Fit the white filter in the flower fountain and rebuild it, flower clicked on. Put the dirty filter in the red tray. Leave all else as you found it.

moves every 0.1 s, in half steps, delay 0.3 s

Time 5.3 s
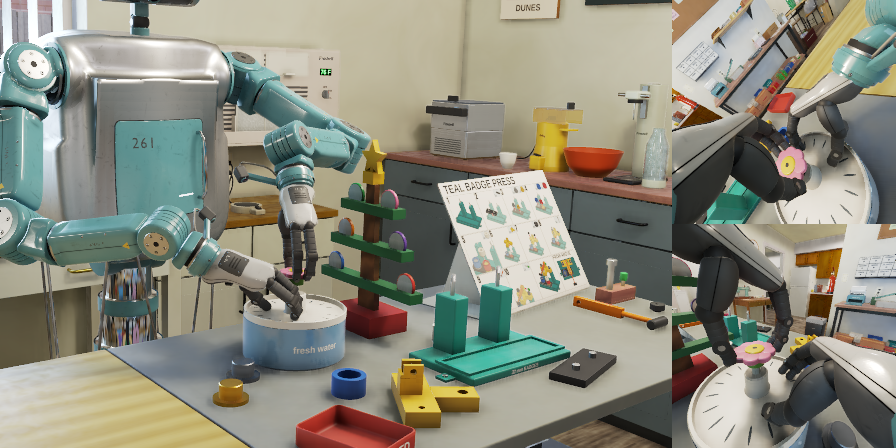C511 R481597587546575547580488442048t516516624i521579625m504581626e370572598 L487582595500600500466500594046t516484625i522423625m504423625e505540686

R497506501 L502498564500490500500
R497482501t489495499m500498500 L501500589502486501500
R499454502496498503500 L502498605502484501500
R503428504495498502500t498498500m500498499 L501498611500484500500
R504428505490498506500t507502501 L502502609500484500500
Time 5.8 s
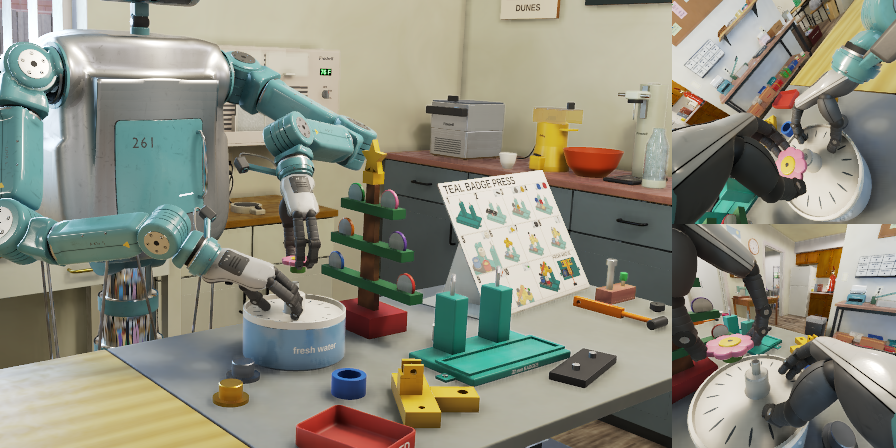C511 R481596587545576547580489442050t513515624i521579625m504581626e370572598 L487579604500600499462501592046t516484625i522423625m504423625e508539691

R509448509484496514500t509503501 L503514598502484501500e515502575
R513470514479496518500 L500536577502488501500
R514486516475496523500 L500562552502492501500
R516494517472494524500 L500584527
R516498517472494524500 L501602512
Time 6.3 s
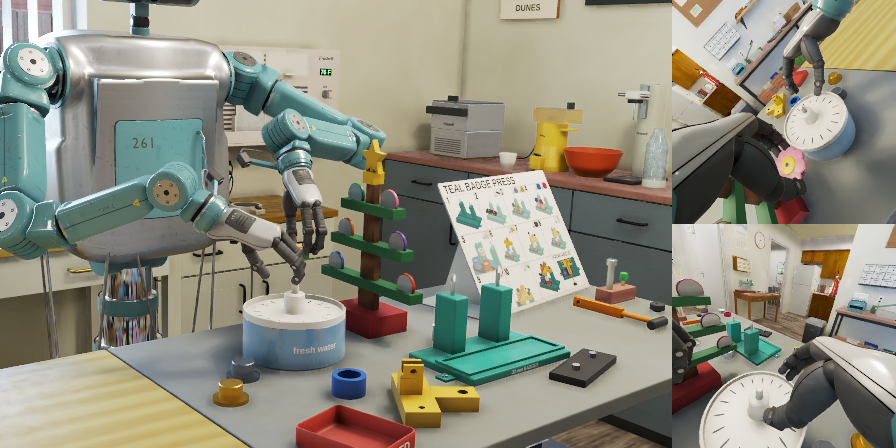C511 R482582589538583541583489445050t513513624i521579625m504579625e374568594 L488581631500600499449501586046t516484625i522423625m504423625e514541713

R516500517472494524500 L501604503
R515498519471494525500 L500592500e479530505
R515498519471494525500 L500570500e486520502
R515500519472494524500 L500548500
R512506515479494518500 L500530500
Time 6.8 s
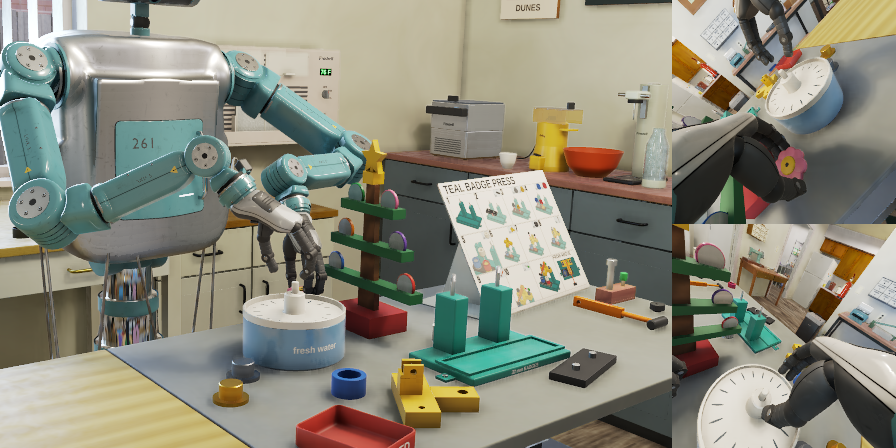C511 R485581592517597519587495451050t515514624i521579625m504579625e386563592 L488604636500600500447500585046t516484625i522423625m504423625e510550722

R507514508487496511500
R503516504
R502510501497500501500
Lt502459486
R500500500
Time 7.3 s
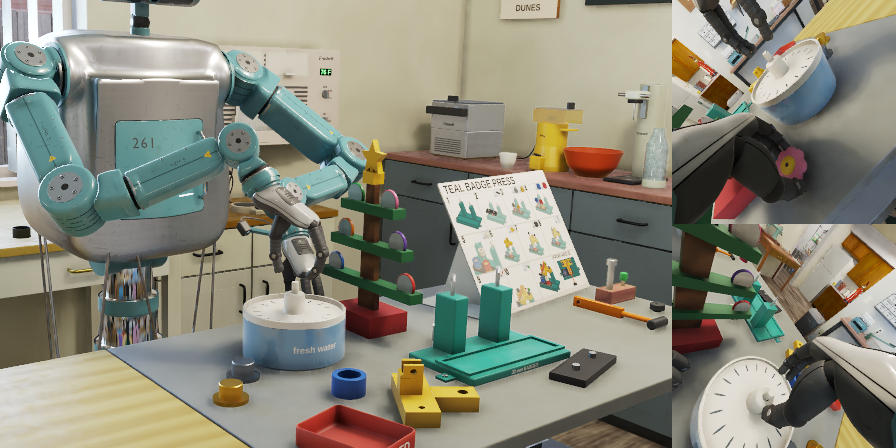C511 R487583595500600501589500455050t515514624i521579625m504579625e397557593 L488613636500600500447500585046t516484625i522423625m504423625e508553722

hold
R500502500t500503500i500497500m500498500 Lt503462488i499525494m501514497
R500514500t500505500i500495500m500495500 Lt503466491i499522495m501512497
R500530500 Lt502470492i498520496m501511497
R500542500t500504500i500495500m500495500 Lt502472493i498518496
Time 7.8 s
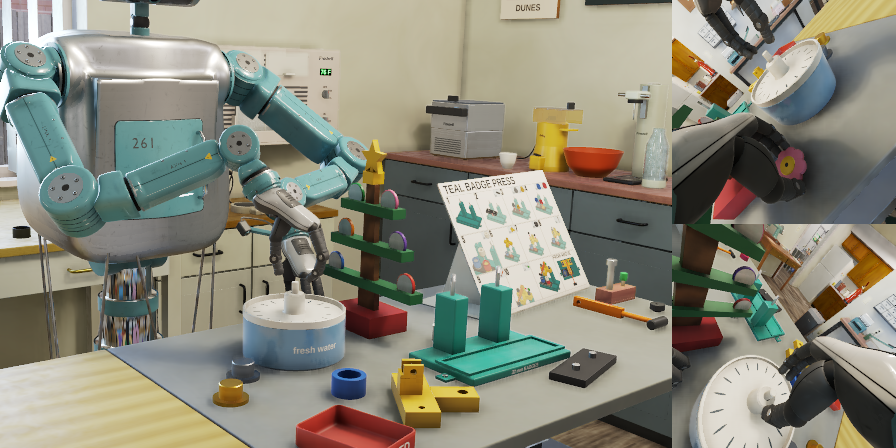C511 R487583595500600500589500455049t515514624i521579625m504579625e397557593 L488613636500600500447500585046t514484624i522423625m504422625e508553722

R500546500t500504500i500496500m500495500 Lt502474494i498517497m501510498
R500540500t500504500i500496500m500495500 Lt502475495
R500528500t500504500i500496500m500495500 Li499516497m501509498
Rt500504500i500496500m500495500 Lt502476495
R500506500t500505500i500496500m500495500 Li499515497
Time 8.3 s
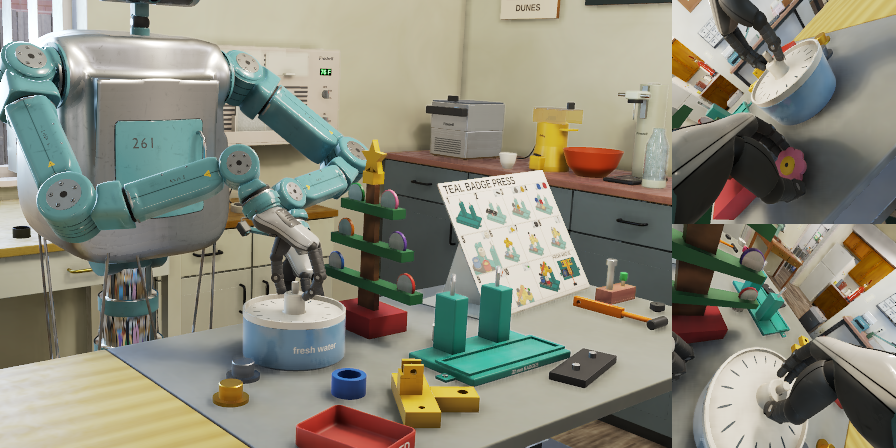C511 R487592596500600500589500455036t515520624i521571625m504572625e395560595 L488613636500600499447500585047t514485624i521423625m504422625e508554722

Rt500501500i500501500m500500501
Rt501508498i500496499m500498499 Lt502477495
Rt501516496i500491498m500496498
Rt502521494i499487496m500493497 Lt502477496
Rt501517496i499490497m500494498 Li499514498
Rt501514497i499491498
hold
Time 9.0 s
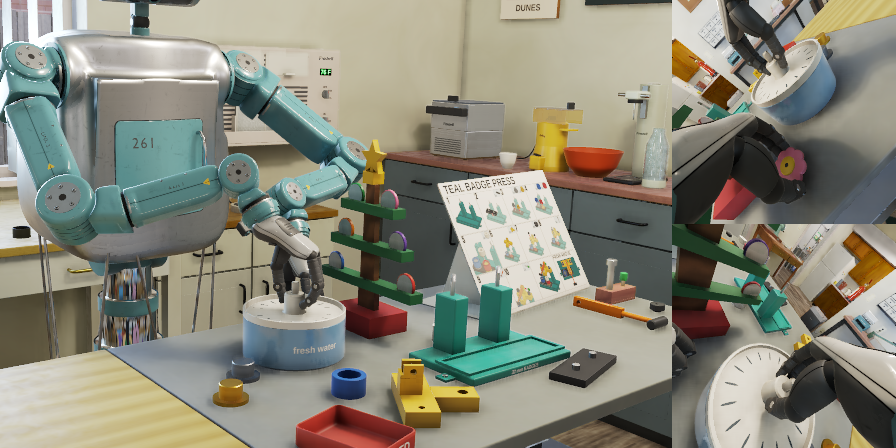C511 R487595596500600500589500455028t515524624i521567625m504568625e394561596 L488613636500600499447501585047t514485624i521423625m504422625e508554723

R501486498t500513497i500492498 Lt501488499i500507499m500504499
R501462498t500512497 Lt500500499i500501500m500501500
R501432498e514474482 L499500502t500501500i500499500m500499500
R500406500t500511497i499493498e521464477 Lt500501500i500498500m500498500
R493398496t500513497i499492498 Lt500501500i500498500m500497500
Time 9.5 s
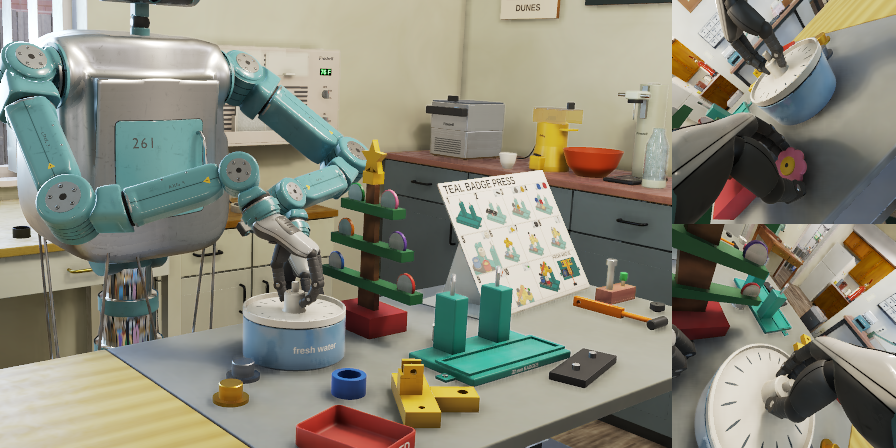C511 R487593595500600500589500455028t515525624i521567625m504568625e395561596 L488613636500600499447500585048t515486624i521423625m504422625e508554723

R481408490502496501500t500515497 Lt500502500i500497500m500497500
R459432479502492501500t501516496i500491498m501494498 Lt500508500i500492500m500492500
R435458468500490500500 Lt501512500i500487500m500487500
R416480458500488500500 L501488498m500489500
R403494452499486502500 L500466500
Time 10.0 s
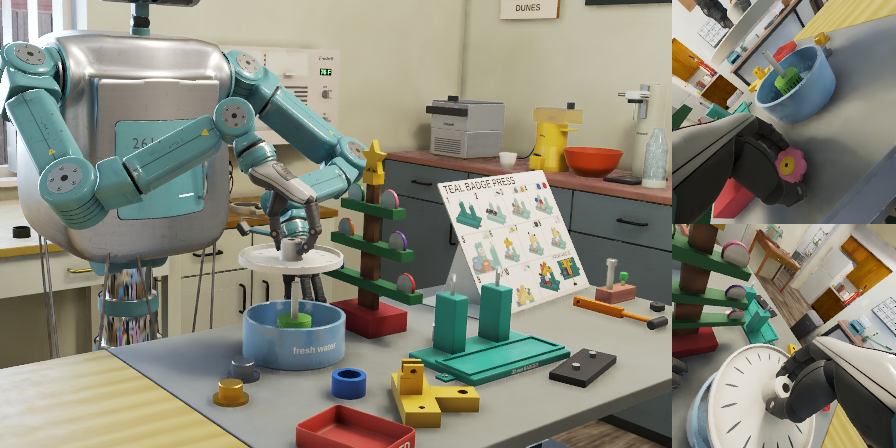C511 R484570594500600501590500457028t515524624i521567625m504567625e398553590 L488613637500600500447500585055t514489624i521419625m504419625e508554723

R398498449499484502500 L500440500t500502500
R397500451502484501500 L500416500
R398502449502484501500 L502402496e524460485
R398502449500484500500 L503400495e525456479
R402504451500484500500 L514414482
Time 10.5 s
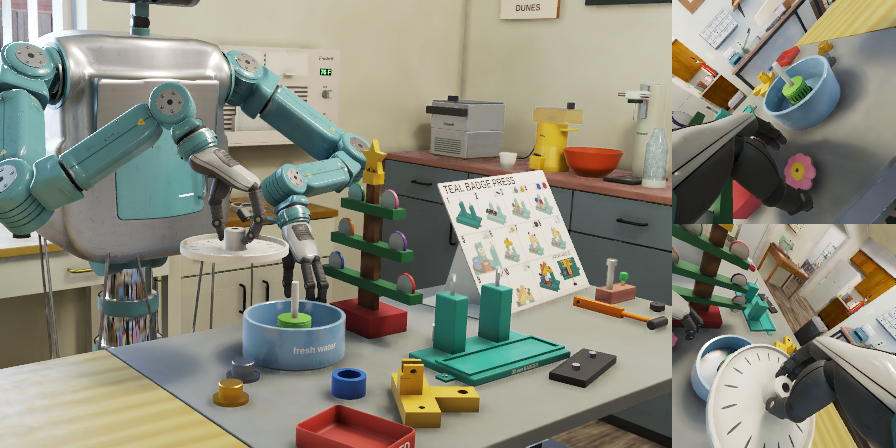C511 R461566582500600500595500468027t515525624i522567625m504568625e378554580 L488604636500600500447500585078t515500624i521407625m504407625e509551723

R409512455501484503500 L527436466502502501500
R425530463501488503500 L541460447500506500500
R448556475500492500500 L552480430500508500500
R471582487500496500500 L549494419500508500500
R489600494 L530498416500508500500
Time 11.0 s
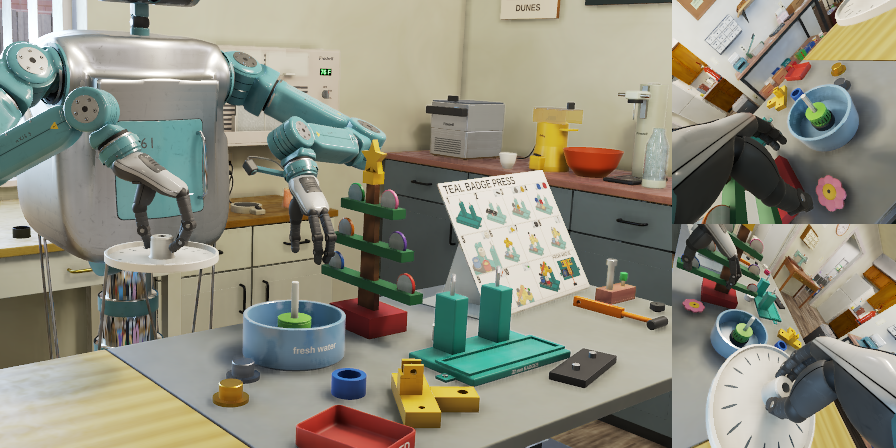C511 R435568570500600500598500482027t515525624i522567625m504568625e349551577 L492582631500600500448500585078t515500624i521407625m504407625e515542717

R496610498 L503500416498508499500e485494429
R500614500 L474500416498508499500e477496423
R500606500 L452502419499508497500e468500418
R499592502 L443500423499506497500e463500420
R499572502 L450506440500504500500
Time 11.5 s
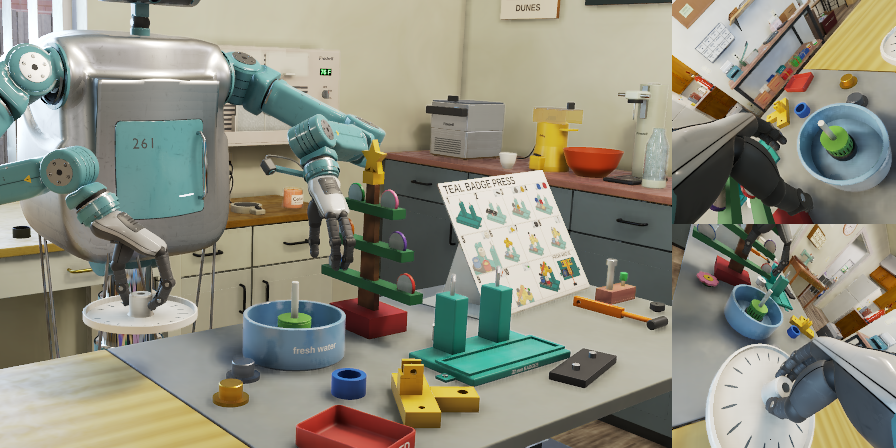C511 R429592567500600501599500485027t515525624i522567625m504568625e336554583 L498581610499600500454500589078t515500624i521407625m504407625e513539703

R500548500 L468514463
R502526501 L486516484498502499500
R502510501 L496510495
hold
hold
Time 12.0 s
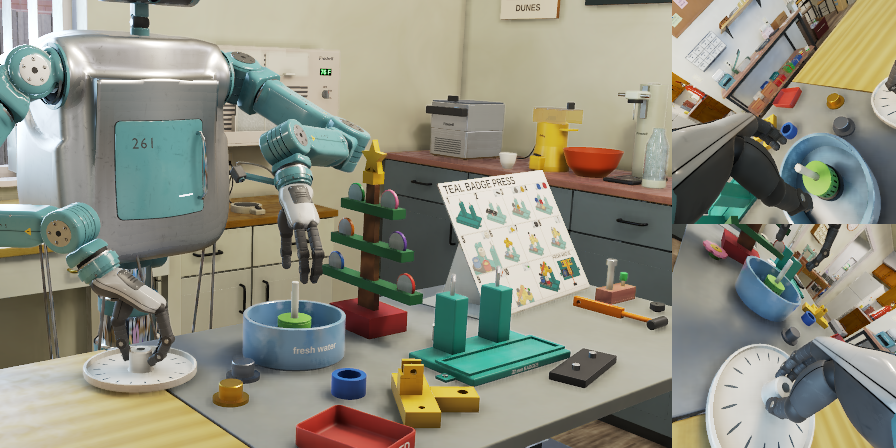C511 R429612567500600500599500485027t515525624i522567625m504568625e337561589 L487583594500600501458499591078t515500624i521407625m504407625e505539685

hold
hold
Rt502515497
L499500502
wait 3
L500516500t500494500i500505500m500505500
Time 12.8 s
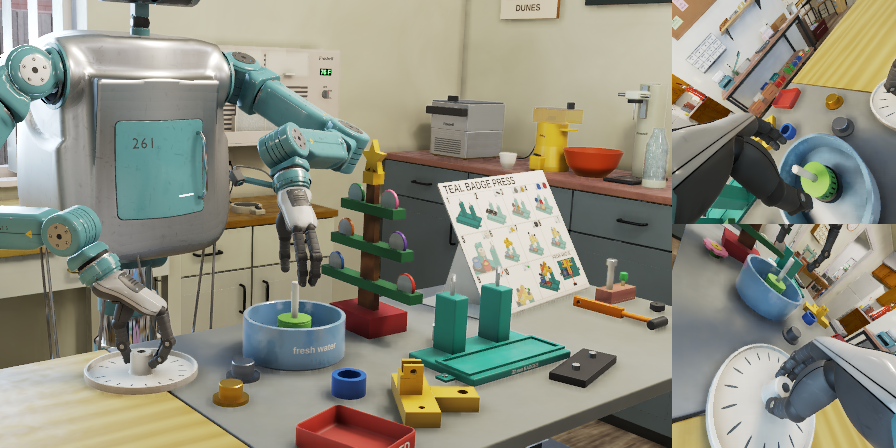C511 R430613567500600500599500485027t515524624i522567625m504568625e337561590 L487583594500600500459500591078t515500624i521407625m504407625e504540685

L500534500
R500502500 L499554502m500505500
L499564502t500495500i500505500m500505500
L500568500t500495500i500505500m500505500
L500564500t500495500i500505500m500505500
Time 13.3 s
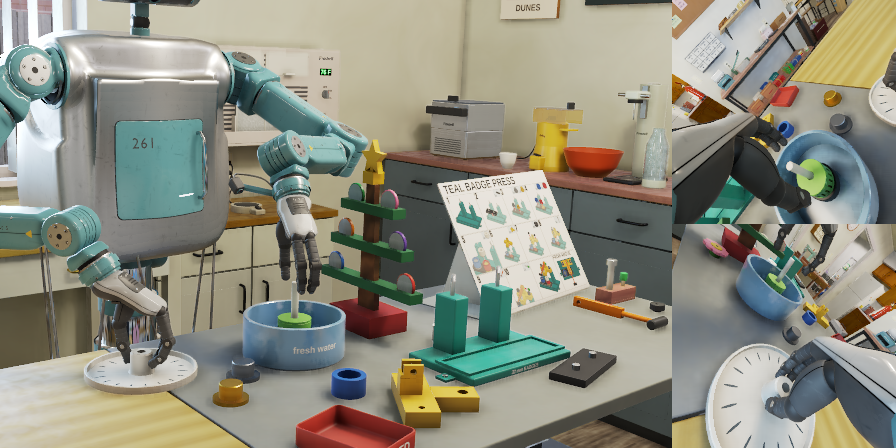C511 R430613567500600500599500485027t515525624i522567625m504568625e337561590 L487588595501600500459500591069t515495624i521411625m504411625e504542685

L500552500t500495500i500505500m500505500
L500536500t500495500i500505500m500505500
L498516499t500496500i500505500m500505500
Lt500496500i500505500m500505500
Lt500501500i500499500m500505500
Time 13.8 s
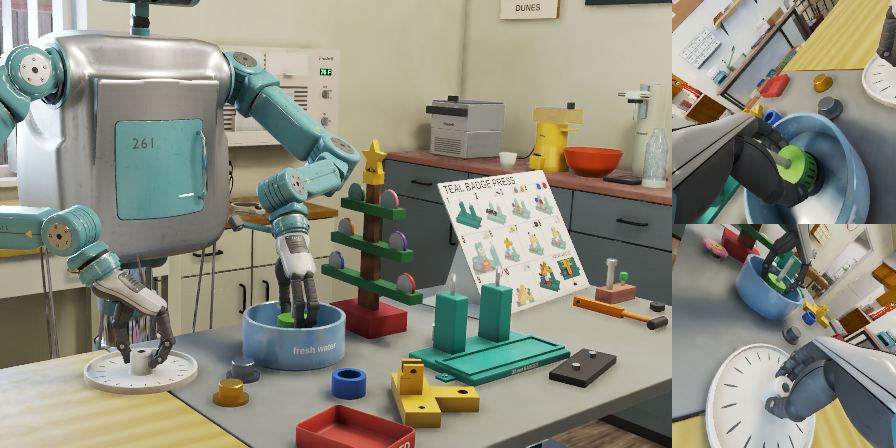C511 R430613567500600500599500485027t515525624i522567625m504568625e337561590 L486604595500600500459500591056t515489624i521418625m504418625e500549687

L500502500t500495500i500503500m500501500
Lt501488499i500507499m500502499e503494499
Lt501482498i500511499m500504499
hold
Lt501483498i500511499m500506499
hold
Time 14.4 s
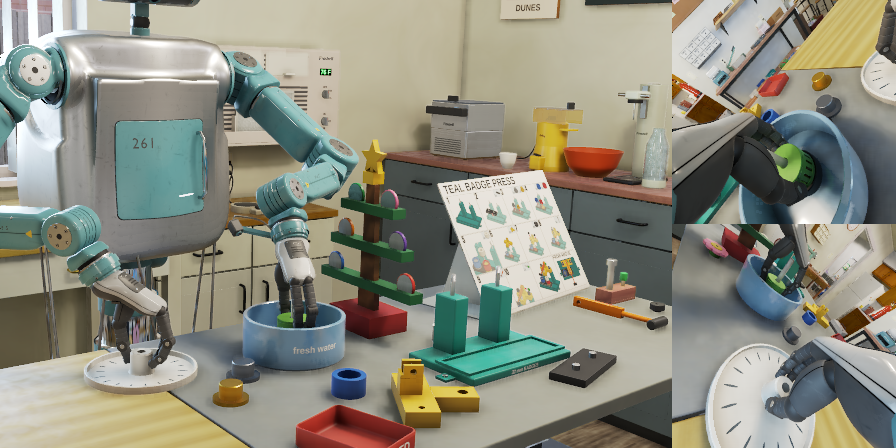C511 R430613567500600500599500485027t515525624i522567625m504568625e337561590 L486605595500600500459500591051t515487624i521421626m504421626e499549687

Rt501508499i499495499m500497499 L500488500
Rt500501500i500499500m500499500 L500466500i499511498
R500500500t500499500i500501500m500501500 L501438498
Rt500499500i500502500m500502500 L501414498
Rt500498500i500503500m500503500 L502400501e524454492
Rt500498500i500503500m500503500 L500394504
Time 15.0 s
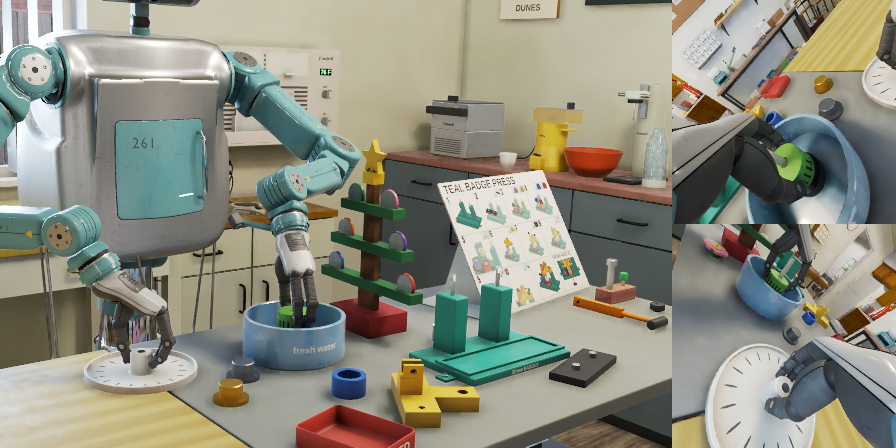C511 R430613567500600500599500485029t515523625i521567625m504568625e337561590 L486600595500600500459500591049t515486624i521422626m504422625e500548687

R500486500t500492500i500509500m500508500 L497412523502508501500
R500464500t500488500i500513500m500513500 L491446556502520501500
R500434500t500486500i500515500m500515500 L489474587500528500500
R502408501 L485488603500532500500
R505396498 L483492606502534501500e538490599
